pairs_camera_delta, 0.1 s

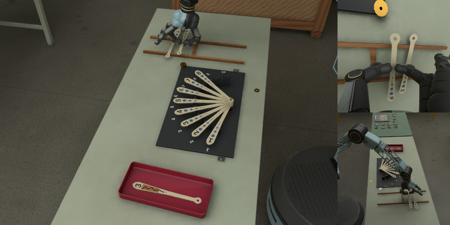R 61 -313 1678, -10 68 73, -97 -22 8, 5, tips 0 -16 158, 30 110 168, 0 12 160, -30 110 168. Camera 1008, -4 -70 -71

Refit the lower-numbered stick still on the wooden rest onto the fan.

position x=+0 y=+1 z=+1 rotation rx=+0.0 ry=+0.0 rz=-0.1 grip=-5 thumb thumb_x=+0 thumb_y=+4 thumb_z=-2 index index_x=+0 index_y=-8 index_z=+5 middle middle_x=+0 middle_y=-7 middle_z=-4 ring ring_x=+0 ring_y=-8 ring_z=+5
